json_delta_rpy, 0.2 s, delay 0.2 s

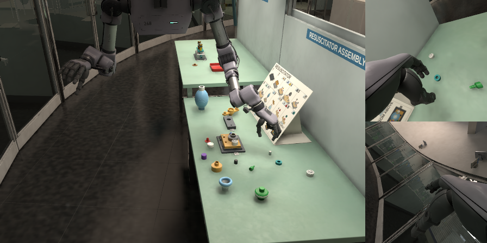R 450 -343 473, 69 -31 -65, 71 12 69, 96, tips 15 -12 123, 26 105 124, 5 106 125, -16 106 122, -40 102 103. L 319 481 137, 0 0 -100, -50 -87 0, 50, tips 15 -14 124, 23 -79 125, 5 -79 125, -11 -40 66, -27 -37 59. Base. Camera 1662 25 916, -89 4 -45, 5 100 -2

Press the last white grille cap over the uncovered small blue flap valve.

{"left": {"position": {"x": 29.8, "y": 34.0, "z": 11.5}}}
